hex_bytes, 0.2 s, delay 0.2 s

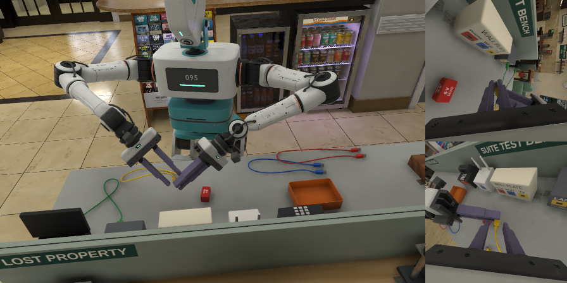R -162 652 713, 62 76 -20, -76 53 -36, 39. L -139 662 689, -76 54 -36, -43 -84 -34, 11. Base. Camera 762, -3 59 81, 100 5 0

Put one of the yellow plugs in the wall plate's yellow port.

803800809800800800FFF800800800800800800FFF800800800
